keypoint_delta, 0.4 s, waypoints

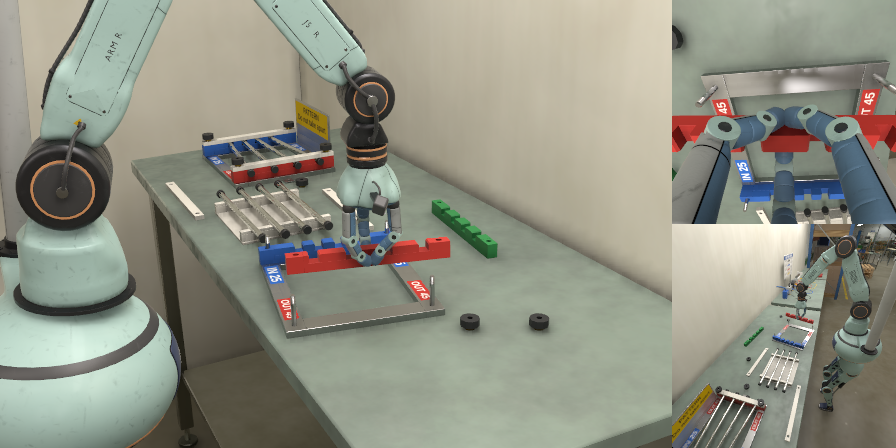R 33 511 1157, 1 100 0, -93 1 36, 12, tips 0 -6 146, 6 4 146, -24 14 146. Base. Camera 623, -1 37 93, 100 4 0

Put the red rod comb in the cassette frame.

R493517485488500505509500494t500510495i487493492m514492495 B500500500
